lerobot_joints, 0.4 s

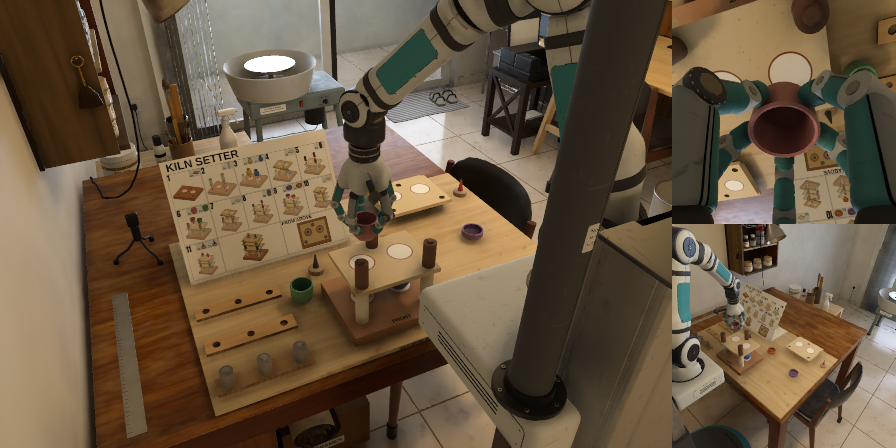R joints -25 11 123 -1 46 4, 443 180 242, 0 -1 -100, 93 37 0, 45, tips 0 -32 146, 29 -9 145, 18 25 145, -17 24 145, -29 -9 145. Torso joints 740. Base. Camera -374 554 860, 77 -29 -57, -38 -93 -4
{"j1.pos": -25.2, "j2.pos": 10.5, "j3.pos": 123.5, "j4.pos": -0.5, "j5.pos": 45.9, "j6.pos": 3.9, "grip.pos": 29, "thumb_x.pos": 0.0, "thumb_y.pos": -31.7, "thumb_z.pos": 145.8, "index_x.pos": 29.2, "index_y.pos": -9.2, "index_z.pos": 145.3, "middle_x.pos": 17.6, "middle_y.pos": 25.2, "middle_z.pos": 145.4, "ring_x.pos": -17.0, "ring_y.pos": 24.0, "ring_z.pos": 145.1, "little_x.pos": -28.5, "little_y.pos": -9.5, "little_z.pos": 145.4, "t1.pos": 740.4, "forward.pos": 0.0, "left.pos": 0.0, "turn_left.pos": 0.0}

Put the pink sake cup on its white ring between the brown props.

{"j1.pos": -25.8, "j2.pos": 13.6, "j3.pos": 123.5, "j4.pos": -0.1, "j5.pos": 42.4, "j6.pos": 4.6, "grip.pos": 19, "thumb_x.pos": 0.0, "thumb_y.pos": -19.1, "thumb_z.pos": 140.7, "index_x.pos": 13.6, "index_y.pos": -4.2, "index_z.pos": 138.3, "middle_x.pos": 10.6, "middle_y.pos": 10.2, "middle_z.pos": 138.4, "ring_x.pos": -11.0, "ring_y.pos": 12.0, "ring_z.pos": 140.1, "little_x.pos": -15.0, "little_y.pos": -3.5, "little_z.pos": 139.3, "t1.pos": 740.5, "forward.pos": 0.1, "left.pos": 0.2, "turn_left.pos": 0.0}
